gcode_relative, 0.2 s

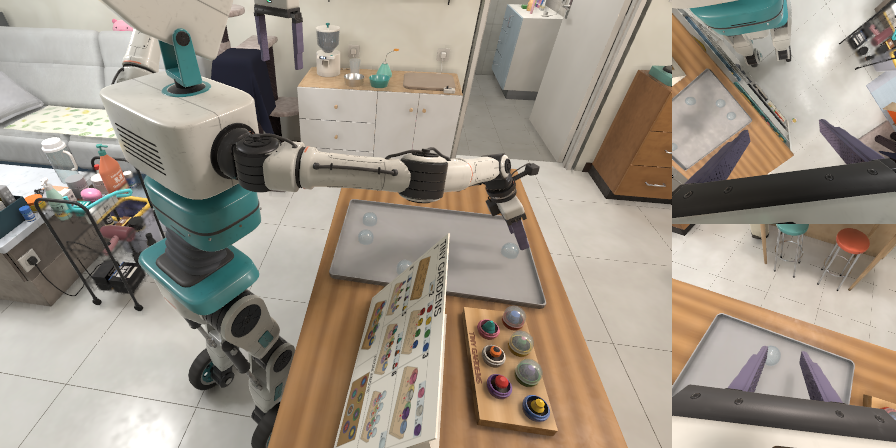R 584 -650 94, 32 -38 -87, -76 -65 1, 59. L 432 89 468, 0 0 -100, 0 100 0, 128. Base. Camera -345 -760 781, 60 50 -63, 64 -77 0

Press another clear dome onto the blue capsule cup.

T1 G91 G1 X18.7 Y9.2 Z-13.8 A-1.0 B-1.1 C2.9 S59.4
